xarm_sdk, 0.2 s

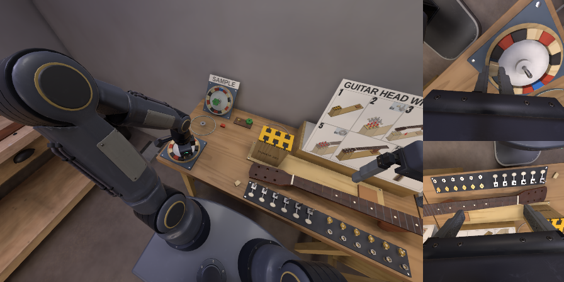R 297 -266 323, 0 0 -100, 0 100 0, 110. L 296 283 52, 0 -1 -100, 71 71 0, 17. Base. Camera 36 32 649, 51 25 -82, 44 -90 0
right.set_servo_cartesian([297.1, -266.1, 323.4, -180.0, -0.1, -180.0])
right.set_gripper_position(850)
left.set_servo_cartesian([295.7, 282.7, 51.7, -180.0, 0.4, 134.9])
left.set_gripper_position(128)
base.move(0.0, 0.0, 0.0)

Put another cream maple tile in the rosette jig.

left.set_servo_cartesian([295.1, 283.1, 47.7, -180.0, 0.4, 134.8])
left.set_gripper_position(0)
base.move(0.0, -0.2, 0.0)
